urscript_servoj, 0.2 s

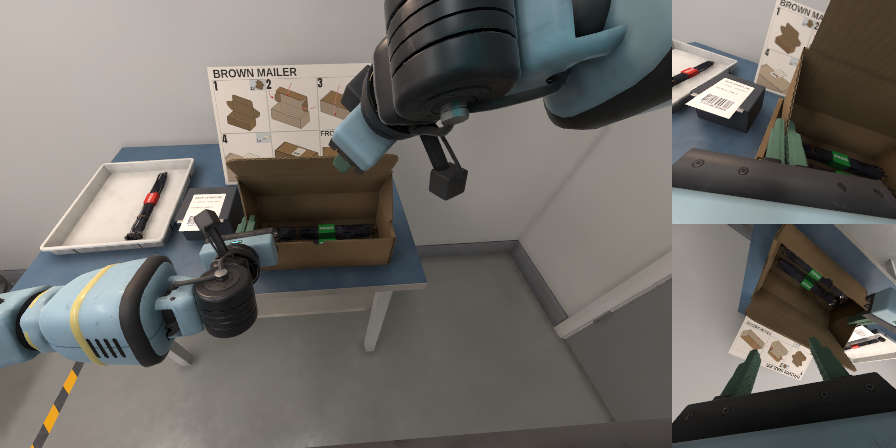R joints 151 28 -104 119 -106 71 50, 516 -60 321, 66 11 -74, -57 72 -40, 68. L joints 89 37 -91 121 -9 -89 97, 563 140 124, 94 7 -32, 10 -99 6, 2. Torso joints 404. Base. Camera 193 -5 527, 66 -4 -75, -7 -100 0
servoj([2.6353, 0.4919, -1.8229, 2.0818, -1.8445, 1.2461, 0.8697]) # right
rq_move(97) # right
servoj([1.5575, 0.6425, -1.5858, 2.1141, -0.1616, -1.5455, 1.6884]) # left
rq_move(250) # left
set_torso([0.404])
set_base([0.000, 0.000, 0.0000])

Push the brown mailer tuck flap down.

servoj([2.6415, 0.4111, -1.7964, 1.9172, -1.7195, 1.2478, 0.6092]) # right
servoj([1.5593, 0.6412, -1.5858, 2.1131, -0.1573, -1.5472, 1.6845]) # left
rq_move(254) # left
set_base([0.000, 0.000, 0.0001])
